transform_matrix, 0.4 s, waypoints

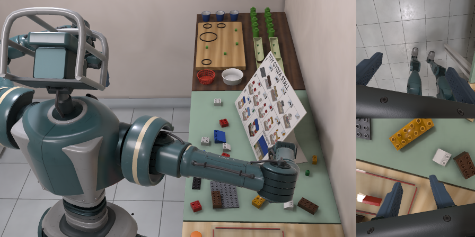R 316 -519 111, -1 1 -100, 73 -68 -1, 47. L 428 213 353, 0 0 -100, 0 -100 0, 110. Base. Camera -623 -616 1257, 69 32 -65, 38 -92 -6
right matrix: 0.678 0.735 -0.008 0.316 0.735 -0.678 0.011 -0.519 0.003 -0.013 -1.000 0.111; gripper: 0.047
left matrix: 1.000 -0.001 0.000 0.428 -0.001 -1.000 -0.002 0.213 0.000 0.002 -1.000 0.353; gripper: 0.110
base: 0.000 0.000 0.000

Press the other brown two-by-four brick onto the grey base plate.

right matrix: 0.356 0.935 0.000 0.384 0.935 -0.356 -0.003 -0.618 -0.003 0.001 -1.000 0.070
left matrix: 1.000 0.000 -0.001 0.429 0.000 -1.000 -0.001 0.213 -0.001 0.001 -1.000 0.353
